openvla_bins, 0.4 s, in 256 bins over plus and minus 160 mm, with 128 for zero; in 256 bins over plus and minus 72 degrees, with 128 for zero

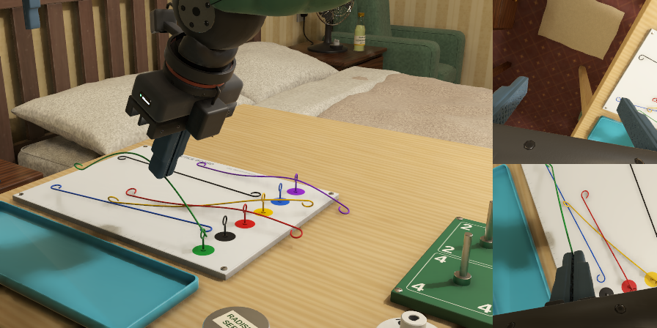R -93 0 683, -34 71 61, 69 -26 68, 1. L -358 -213 892, 0 94 35, 91 15 -40, 110. Camera 329, 0 -94 -35

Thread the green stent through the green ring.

123 147 128 115 122 107 9 128 128 128 128 128 128 255
